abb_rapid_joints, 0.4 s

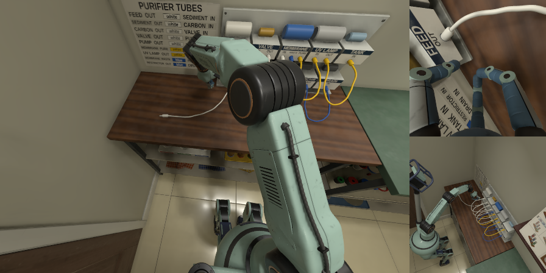R joints -28 42 60 -36 55 -73, 656 239 74, 45 -22 -87, -36 84 -40, 22, tips 0 -44 144, 8 1 143, -5 3 145. Torso joints 173. Base. Head 6 60. Camera 46 217 565, 49 5 -87, 10 -100 0
MoveAbsJ [-28.2,41.7,59.9,-35.9,55.0,-73.0], vmax, fine, tool0;
g_MoveTo 22.3;
Set_thumb [0.0,-43.7,144.1];
Set_index [8.1,1.2,142.6];
Set_middle [-5.0,2.6,144.7];
Set_torso [172.9];
Set_base [0.0,0.0,0.0];
Set_head [5.6,60.3];

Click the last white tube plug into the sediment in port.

MoveAbsJ [-32.4,35.4,68.4,-22.2,49.5,-96.5], vmax, fine, tool0;
g_MoveTo 19.5;
Set_thumb [0.0,-43.9,145.9];
Set_index [4.0,2.2,144.2];
Set_middle [-3.3,2.3,143.9];
Set_base [0.2,-0.1,0.0];
Set_head [5.6,60.2];
